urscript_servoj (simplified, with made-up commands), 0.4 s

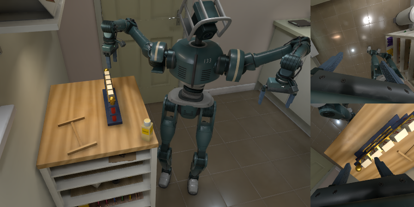R joints 69 138 -42 126 -57 106 -87, 134 -468 1224, 0 -1 -100, 100 -7 0, 70. L joints 14 116 5 119 122 -94 28, 308 382 1209, 0 0 -100, 0 -100 0, 110. Torso joints 472. Base. Camera 1250 3 1845, -78 -15 -61, -20 98 2
right: servoj([1.1964, 2.4097, -0.7356, 2.1960, -0.9959, 1.8444, -1.5214])
right: rq_move(93)
left: servoj([0.2394, 2.0254, 0.0911, 2.0721, 2.1256, -1.6421, 0.4875])
left: rq_move(0)
set_torso([0.472])
set_base([0.000, 0.000, 0.0000])

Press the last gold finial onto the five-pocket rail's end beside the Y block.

right: servoj([1.1754, 2.3634, -0.6785, 2.2365, -0.9595, 1.8375, -1.5080])
set_base([0.000, 0.000, -0.0002])
